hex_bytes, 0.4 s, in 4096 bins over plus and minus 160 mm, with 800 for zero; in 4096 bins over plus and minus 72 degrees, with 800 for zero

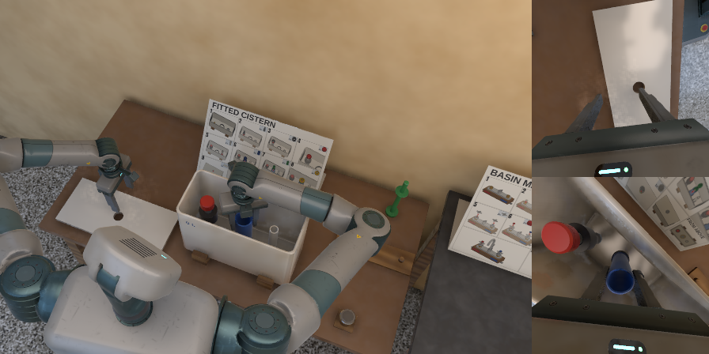R -8 1459 724, 0 100 0, 98 0 22, 53. L -405 1575 871, 0 100 0, -36 0 -93, 85. Base. Camera 1643, 3 85 52, 100 -4 0

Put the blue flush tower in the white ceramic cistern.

80A8068048027FF94F9AD800800800800800800568800800800
